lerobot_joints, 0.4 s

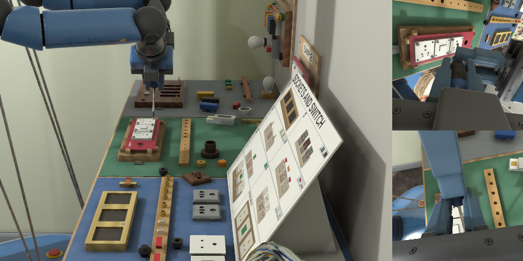R joints -16 -5 95 41 -80 103, 391 22 129, 0 67 -75, 100 0 -1, 20. L joints -2 -7 99 45 -89 2, 391 47 145, 1 -71 -70, -1 -70 71, 22. Torso joints 720. Base. Camera 487 -1382 510, 0 94 -34, 100 0 1
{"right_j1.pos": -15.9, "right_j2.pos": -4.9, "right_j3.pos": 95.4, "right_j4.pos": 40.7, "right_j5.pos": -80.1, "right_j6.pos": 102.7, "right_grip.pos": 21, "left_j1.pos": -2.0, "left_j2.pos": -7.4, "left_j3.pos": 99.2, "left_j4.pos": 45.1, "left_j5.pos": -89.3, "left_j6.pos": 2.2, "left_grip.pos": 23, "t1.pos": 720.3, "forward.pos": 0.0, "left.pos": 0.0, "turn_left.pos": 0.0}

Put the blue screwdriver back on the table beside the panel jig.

{"right_j1.pos": -15.9, "right_j2.pos": -4.9, "right_j3.pos": 95.4, "right_j4.pos": 40.7, "right_j5.pos": -80.1, "right_j6.pos": 102.6, "right_grip.pos": 8, "left_j1.pos": -2.0, "left_j2.pos": -7.5, "left_j3.pos": 99.2, "left_j4.pos": 45.1, "left_j5.pos": -89.2, "left_j6.pos": 2.2, "left_grip.pos": 36, "t1.pos": 720.4, "forward.pos": 0.0, "left.pos": 0.1, "turn_left.pos": 0.0}
